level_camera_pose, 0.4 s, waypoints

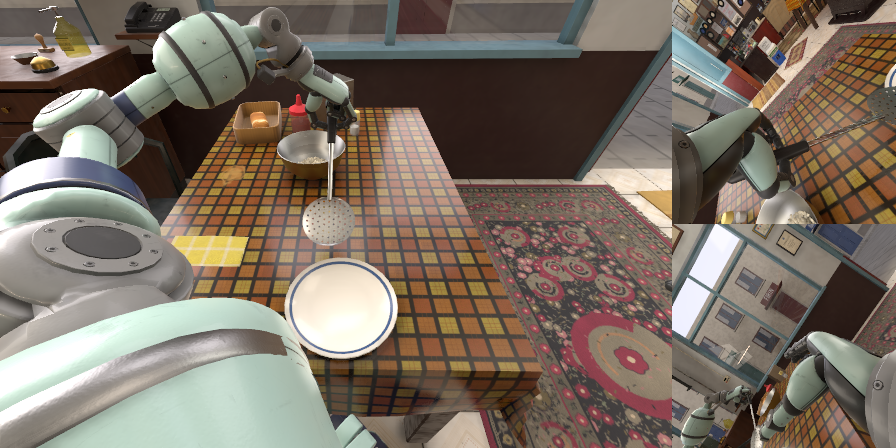R 377 277 148, -82 -10 56, 57 -5 82, 96, tips 15 -12 123, 21 106 124, 4 106 125, -13 107 122. L -12 293 609, 1 98 20, -100 0 4, 7, tips 18 -32 106, 18 -63 107, 6 -45 62, -10 -43 56. Camera 1257, -1 69 72, 100 1 0
R594569287418490556557495582096t500500500i500500500m500500500r500500500 L497573402501598520400500504007t500500500i500500500m500500500r500500500

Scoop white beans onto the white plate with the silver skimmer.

L485573407495598518403499474000t501490496i502510495m500500501r500501501
